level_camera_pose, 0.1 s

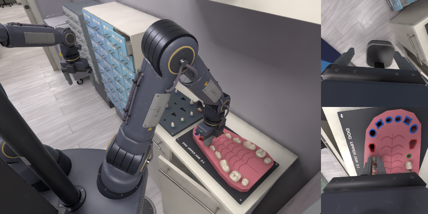R 172 626 478, 0 100 0, 81 0 58, 12. L -407 500 761, 0 100 0, 99 0 -11, 110. Base. Camera 1454, -3 66 75, 100 4 0
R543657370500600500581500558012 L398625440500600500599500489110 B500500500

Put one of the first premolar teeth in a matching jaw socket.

R543657370500600500581500558027 L399625440
